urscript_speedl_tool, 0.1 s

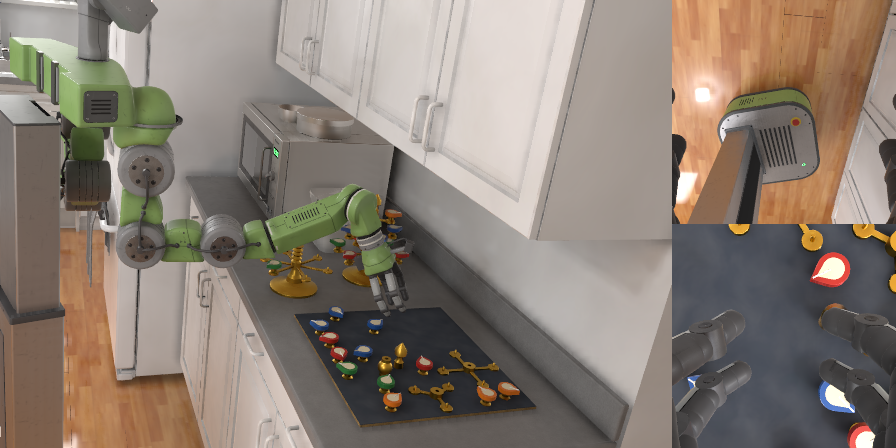R 238 753 1567, 49 87 -9, -19 0 -98, 46, tips 18 -31 147, 18 31 147, -18 31 147, -18 -31 147. L -680 858 2137, 0 100 0, 92 0 39, 126, tips 18 74 147, 18 -74 147, -18 -74 147, -18 74 147. Base. Camera 893, 4 35 94, 99 -13 0

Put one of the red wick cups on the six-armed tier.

speedl(in_tool([0.161, 0.102, 0.181, -0.34, 0.00, 0.63]), a=5) # right
rq_move(163) # right
set_thumb([0.000, 0.000, 0.000]) # right
set_index([0.000, 0.000, 0.000]) # right
set_middle([0.000, 0.000, 0.000]) # right
set_ring([0.000, 0.000, 0.000]) # right
speedl(in_tool([0.000, 0.000, 0.000, 0.00, 0.00, 0.00]), a=5) # left
rq_move(0) # left
set_thumb([0.000, 0.000, 0.000]) # left
set_index([0.000, 0.000, 0.000]) # left
set_middle([0.000, 0.000, 0.000]) # left
set_ring([0.000, 0.000, 0.000]) # left
set_base([0.000, 0.000, 0.00])
